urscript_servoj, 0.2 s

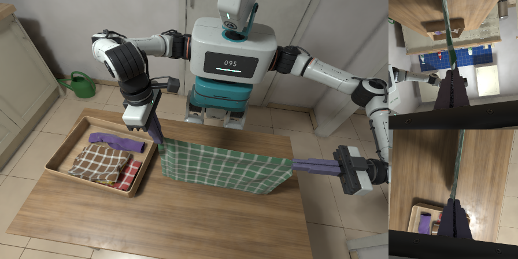R joints 113 35 -84 72 -69 107 -45, 515 -198 306, 0 17 -99, 100 -3 0, 2. L joints 102 56 -108 65 0 84 87, 529 212 296, -3 -98 -17, 100 -3 -1, 3. Torso joints 305. Base. Camera 829 -77 800, -59 -3 -80, -14 99 6
servoj([1.9779, 0.6130, -1.4739, 1.2482, -1.2090, 1.8671, -0.7928]) # right
rq_move(251) # right
servoj([1.7734, 0.9717, -1.8821, 1.1294, -0.0011, 1.4583, 1.5150]) # left
rq_move(250) # left
set_torso([0.305])
set_base([0.000, 0.000, 0.0000])

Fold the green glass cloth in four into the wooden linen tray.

servoj([1.9561, 0.6470, -1.4735, 1.3205, -1.2102, 1.8395, -0.7635]) # right
rq_move(255) # right
servoj([1.7541, 0.9962, -1.8834, 1.1714, -0.0076, 1.4363, 1.4928]) # left
rq_move(255) # left
